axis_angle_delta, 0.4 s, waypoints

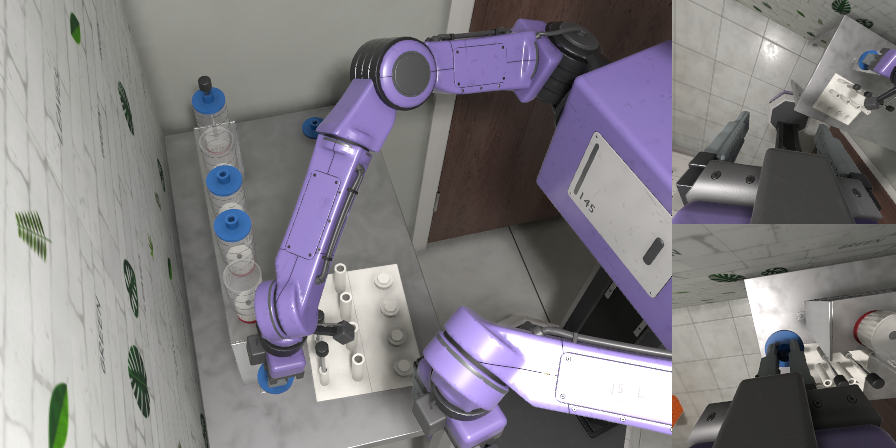R 618 -99 936, 14 -3 -99, -18 -98 0, 18. L 494 143 1184, 0 0 -100, 0 -100 0, 94. Base. Camera 719 317 2020, -24 -48 -85, -90 44 0

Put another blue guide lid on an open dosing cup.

right position: -0.1 -2.4 13.5; rotation: -0.31 0.95 0.02 0.3; gripper: 1.3
left position: 0.0 0.0 0.0
base: 0.0 0.0 0.0
